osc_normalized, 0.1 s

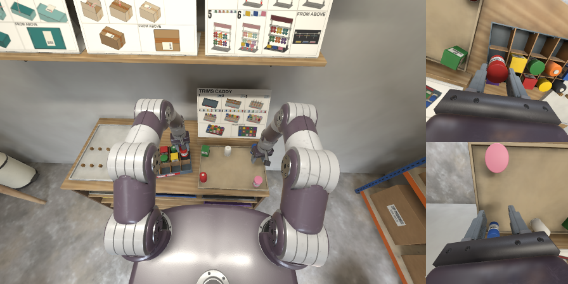R 468 -229 937, 1 1 -100, -21 98 1, 49. L 512 193 958, -2 0 -100, -22 98 0, 43. Base. Camera 16 3 1757, 57 2 -82, 4 -100 0

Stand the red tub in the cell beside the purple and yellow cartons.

[0.000, 0.000, 0.000, 0.000, 0.000, 0.000, -0.04, 0.000, 0.001, -0.083, 0.000, 0.000, 0.000, 0.31, 0.000, 0.000, 0.000]
